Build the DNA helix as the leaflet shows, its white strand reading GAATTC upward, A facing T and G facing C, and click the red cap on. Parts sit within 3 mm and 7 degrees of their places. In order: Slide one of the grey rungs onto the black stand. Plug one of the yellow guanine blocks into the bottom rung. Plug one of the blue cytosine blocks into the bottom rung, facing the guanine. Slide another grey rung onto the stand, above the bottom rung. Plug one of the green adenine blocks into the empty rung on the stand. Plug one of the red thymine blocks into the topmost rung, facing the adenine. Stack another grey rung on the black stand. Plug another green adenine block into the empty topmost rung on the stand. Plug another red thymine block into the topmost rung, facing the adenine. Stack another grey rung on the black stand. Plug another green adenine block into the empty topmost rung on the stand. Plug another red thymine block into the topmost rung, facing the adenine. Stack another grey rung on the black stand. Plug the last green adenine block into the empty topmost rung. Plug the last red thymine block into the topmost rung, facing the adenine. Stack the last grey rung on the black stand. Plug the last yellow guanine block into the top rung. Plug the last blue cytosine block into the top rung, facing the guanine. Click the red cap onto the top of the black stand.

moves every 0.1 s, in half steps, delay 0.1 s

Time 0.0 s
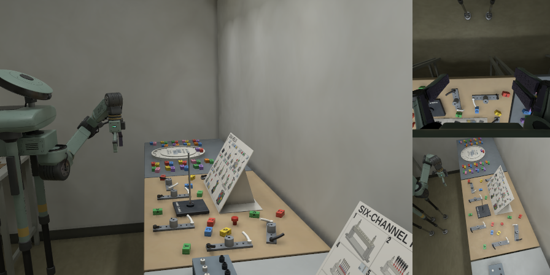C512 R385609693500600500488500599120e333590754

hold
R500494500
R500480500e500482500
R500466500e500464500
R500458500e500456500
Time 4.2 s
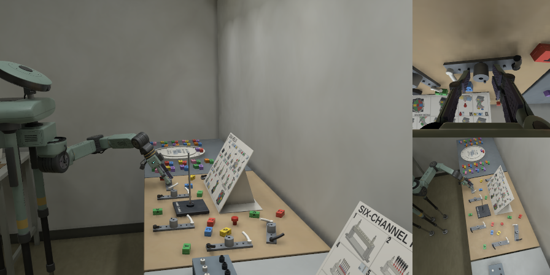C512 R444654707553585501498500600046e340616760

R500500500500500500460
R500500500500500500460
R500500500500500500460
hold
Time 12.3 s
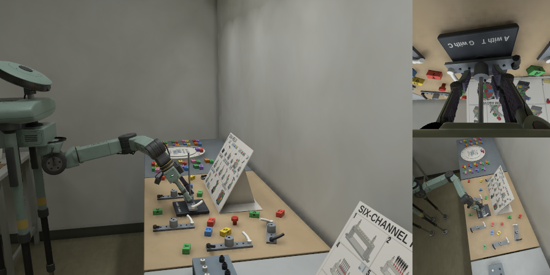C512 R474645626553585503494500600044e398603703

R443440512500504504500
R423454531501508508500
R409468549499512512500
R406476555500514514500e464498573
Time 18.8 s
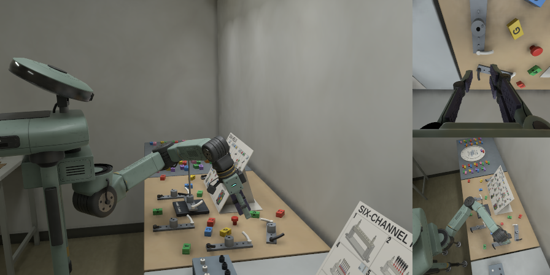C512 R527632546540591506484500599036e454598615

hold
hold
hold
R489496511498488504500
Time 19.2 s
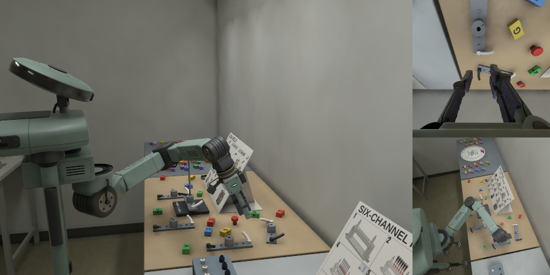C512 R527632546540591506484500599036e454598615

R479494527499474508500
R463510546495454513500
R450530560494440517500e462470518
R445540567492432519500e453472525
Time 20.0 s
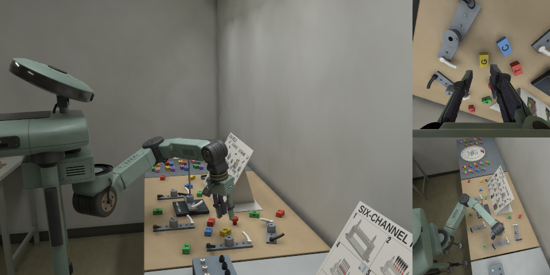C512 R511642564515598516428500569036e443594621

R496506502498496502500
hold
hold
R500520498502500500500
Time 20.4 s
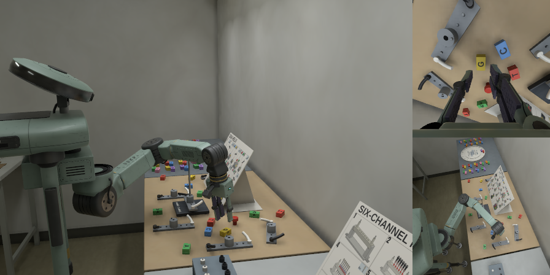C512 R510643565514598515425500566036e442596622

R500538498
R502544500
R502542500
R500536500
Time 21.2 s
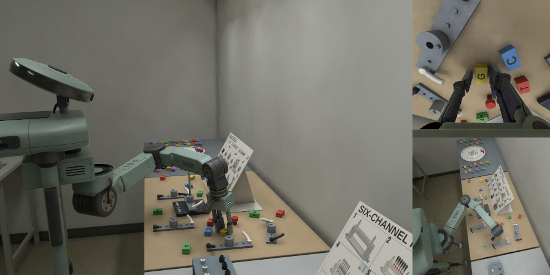C512 R510657565514598516425500566036e443601623

hold
R500498498500500500464
hold
R500500500
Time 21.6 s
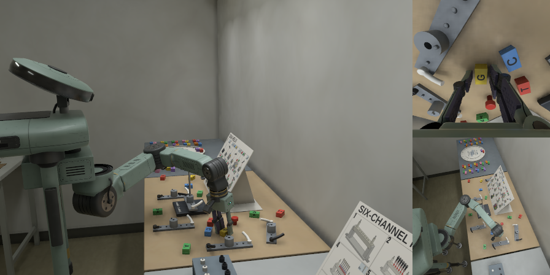C512 R510657564514598516425500566034e443601623

hold
hold
hold
hold
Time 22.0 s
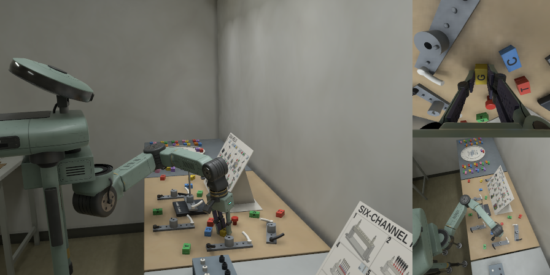C512 R510657565514598516425500566024e443601623

hold
R500498500
R500484500
R500466500
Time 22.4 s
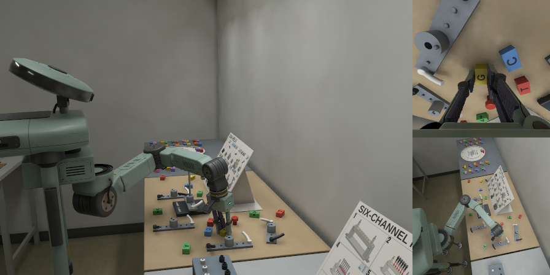C512 R510656565514598516425500566023e443601623

R500450500
R500446500
R500466500
R500488500
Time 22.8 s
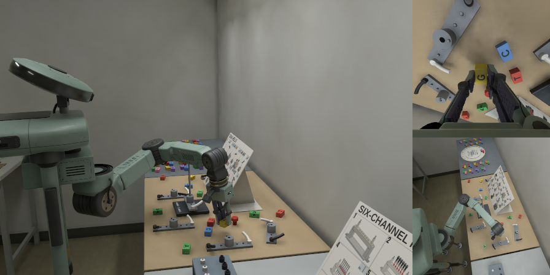C512 R510646565514598516425500566023e442597622

hold
hold
R497492508500502500500
R490482517498506502500
R483478528494508503500
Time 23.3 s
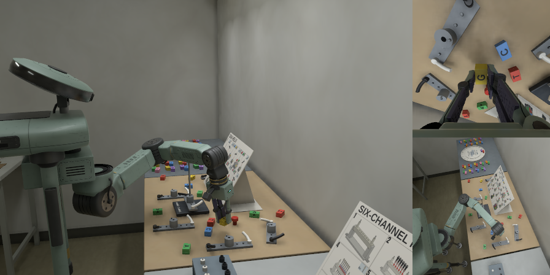C512 R510645565514598516425499567023e442596622

R478482535494510505500
R482490532496508504500
R487498524496506504500e477496509
Re486490504
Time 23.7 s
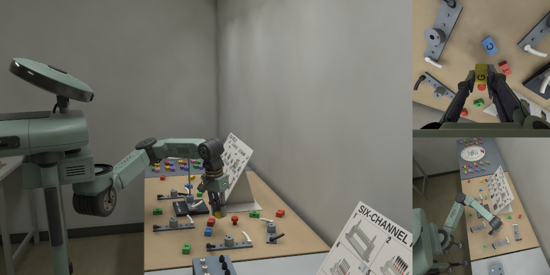C512 R506641572512599512430500571023e434597626

R498500504
hold
hold
hold
B499495500
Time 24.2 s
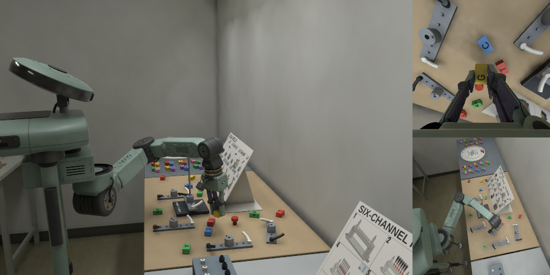C512 R505641573511599511431500572023e432596627

B498487500
B498481500
B499483500
B499490500
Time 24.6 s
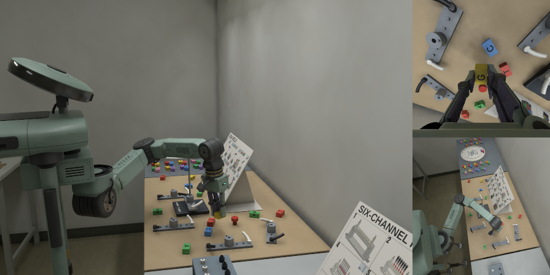C512 R506641569511599510431500572023e433596622

hold
hold
hold
hold
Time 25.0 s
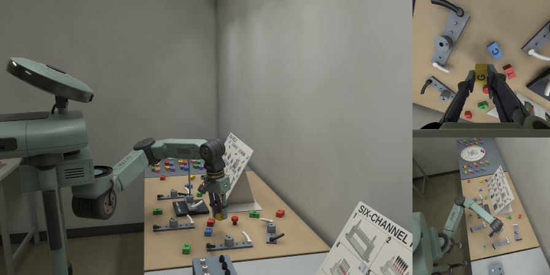C512 R507641566511599511431500572023e434596620

hold
hold
R497486506500496500500
R490472519500490500500
R476468541502476500500
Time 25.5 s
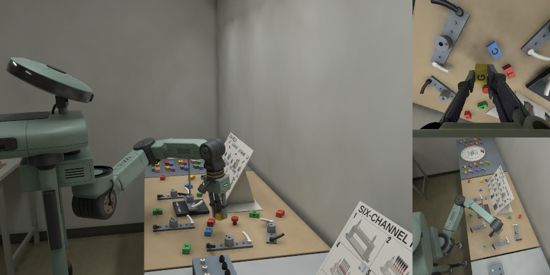C512 R507640567511599511430500571023e434595620

R465476562502464498500
R455484580502454498500
R448488592504446500500
R448492592504444500500
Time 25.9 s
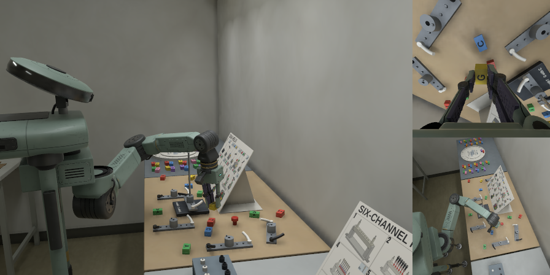C512 R500635579509599514414501552023e422592623

R447494597504444500500
R447494597504444500500
R448494590504446502500
R453500582504450502500
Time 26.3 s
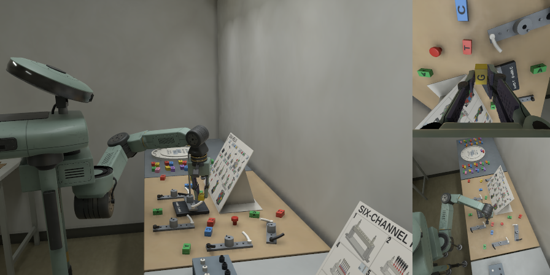C512 R488633600503598519401501513023e405590624

R460510571504458502500
R475520545502474500500
R487526524502486500500
R495518509502494500500
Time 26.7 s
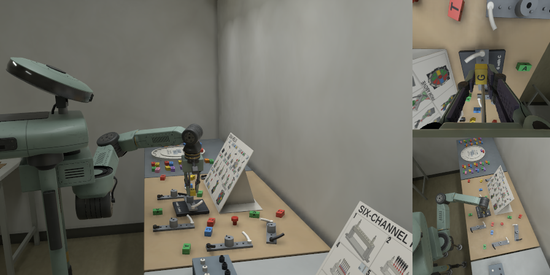C512 R479635614496598520402500482023e395590624

R498506502
hold
R500500500
R500502500
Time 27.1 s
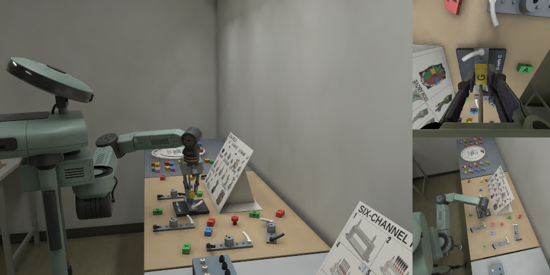C512 R478638615496598521402500480023e394591624

R500516500e498490496
R500530500e495480493
R500532500e496490496
R500528500498500500500
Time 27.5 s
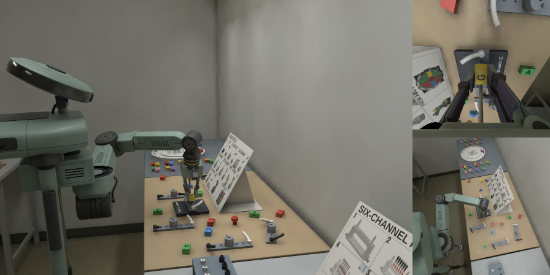C512 R478642615496598521402500480023e394589624

R500522500
R500516500
R500510500
R500508500
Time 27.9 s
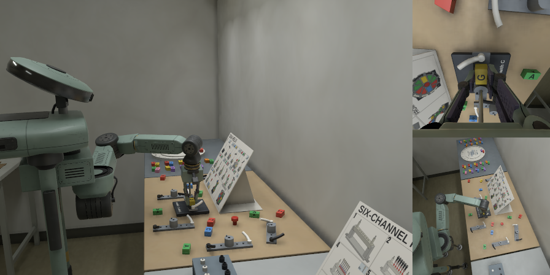C512 R478646615495598520402500480023e393591624

R500508500
R500506500
hold
hold
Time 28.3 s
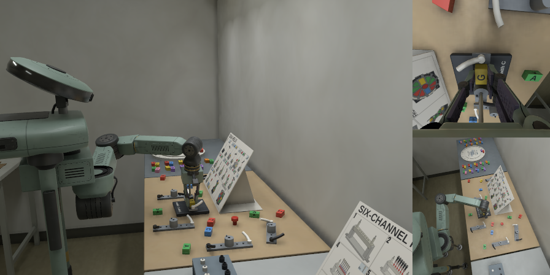C512 R478648616495598520402500480023e393591624

R500500500500500500512
hold
hold
hold
R500498500
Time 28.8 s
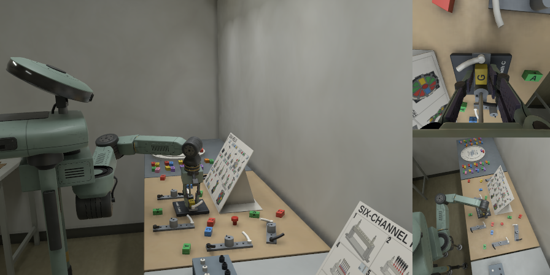C512 R478648616495598520402500480035e393591624

R500482500
R500462498500502500500
R505442487500504500500
R511434471500506500500
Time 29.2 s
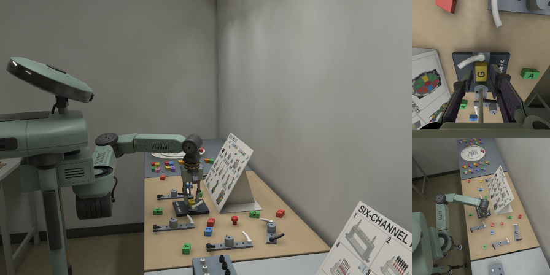C512 R478644615495598520402500480035e393590624

R521456437500514500500
R532486408500520500500
R536504391500524500500
R536510387500526500500
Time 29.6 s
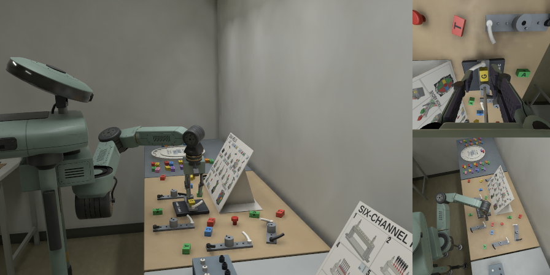C512 R483635603498598521401500490035e400584622

R536512389500524500500
R536512393498524500500
R531518402498522500500
R525524419498518500500
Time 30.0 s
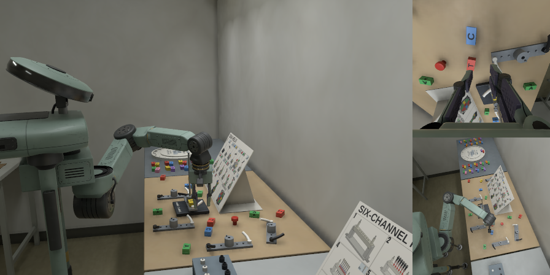C512 R491637579501598521400500508035e417581620

R516528448498512500500
R509530473498506498500
R505520489
R502506498
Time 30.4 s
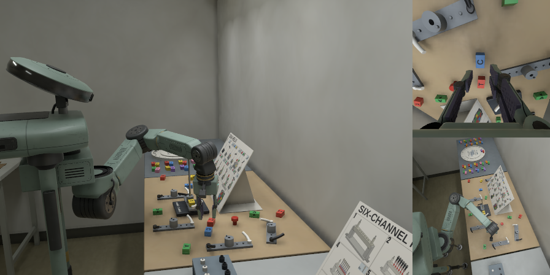C512 R495643567503598521402500517035e428582617

hold
hold
R500520502
R498538502
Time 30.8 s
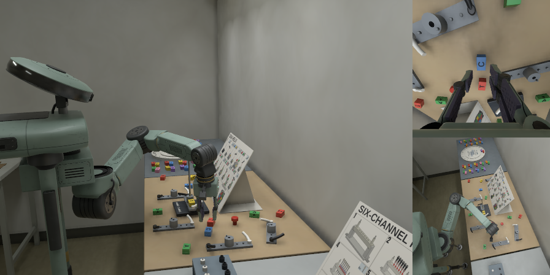C512 R495643566504598520402500518035e428583617

R500544500
R500542500
R500534500
R498526500
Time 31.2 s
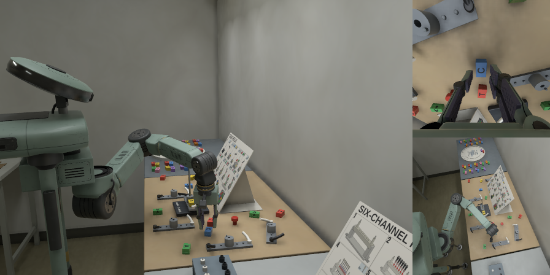C512 R495652567504598520402500518035e429586618

R500518500
R500512500
hold
hold
